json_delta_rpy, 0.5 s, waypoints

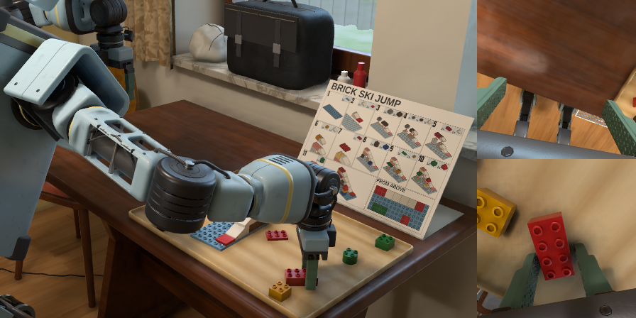R 315 -652 18, 0 0 -100, 78 63 0, 42. L 431 31 245, 0 0 -100, 0 -100 0, 110. Base. Camera -590 -1144 711, 74 55 -39, 60 -80 2

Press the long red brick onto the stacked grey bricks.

{"right": {"grip": 0.00}, "left": {"position": {"x": 0.0, "y": 0.0, "z": 0.1}}}
